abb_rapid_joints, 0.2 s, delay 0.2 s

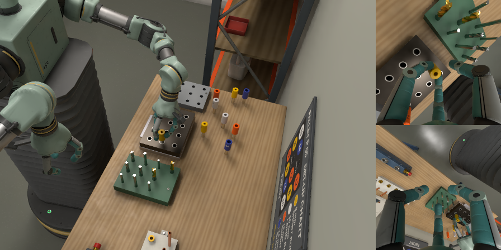R joints 102 80 -75 139 -118 133 103, 280 -353 280, 0 0 -100, 0 100 0, 45, tips 0 -31 146, 26 15 146, -26 15 146. L joints 70 8 -72 81 -132 104 -71, 493 -81 112, -12 -32 -94, -27 -90 34, 33, tips 0 33 146, 18 -9 150, -18 -10 150. Torso joints 406. Base. Camera 662 -761 1041, -7 62 -78, 98 17 5
T_ROB_R: MoveAbsJ [101.5,80.4,-75.5,139.3,-117.6,132.9,103.0], vmax, fine, tool0;
T_ROB_R: g_MoveTo 44.7;
T_ROB_R: Set_thumb [0.0,-30.6,146.3];
T_ROB_R: Set_index [26.2,15.1,146.5];
T_ROB_R: Set_middle [-26.1,15.1,146.5];
T_ROB_L: MoveAbsJ [70.1,8.0,-71.8,81.1,-131.7,104.3,-71.2], vmax, fine, tool0;
T_ROB_L: g_MoveTo 32.8;
T_ROB_L: Set_thumb [0.0,32.8,146.5];
T_ROB_L: Set_index [18.0,-9.1,150.4];
T_ROB_L: Set_middle [-17.8,-9.7,150.1];
Set_torso [405.6];
Set_base [0.0,0.0,0.0];

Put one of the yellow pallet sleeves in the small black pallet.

T_ROB_R: g_MoveTo 44.8;
T_ROB_R: Set_thumb [0.0,-30.9,146.2];
T_ROB_R: Set_index [26.4,14.8,146.7];
T_ROB_R: Set_middle [-26.4,14.8,146.7];
T_ROB_L: MoveAbsJ [69.4,8.0,-72.0,80.7,-132.0,103.7,-71.4], vmax, fine, tool0;
T_ROB_L: g_MoveTo 17.7;
T_ROB_L: Set_thumb [0.0,33.4,146.5];
T_ROB_L: Set_index [13.3,-8.2,149.0];
T_ROB_L: Set_middle [-13.3,-9.5,149.4];
